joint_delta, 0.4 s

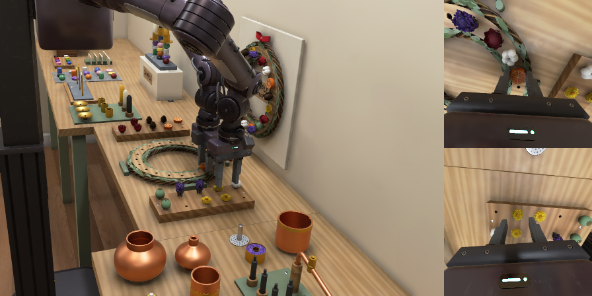R joints 74 60 -111 102 -57 -15 29, 390 -292 87, 0 0 -100, -98 -18 0, 42. L joints 70 -13 -118 59 -61 -6 -3, 398 -105 45, 0 0 -100, 20 -98 0, 31. Torso joints 857. Base. Camera -73 -1307 664, 37 84 -40, 93 -37 7

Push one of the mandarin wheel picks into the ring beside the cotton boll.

R501500501500498502500500 L470495509463502486468469 T499 B500500500
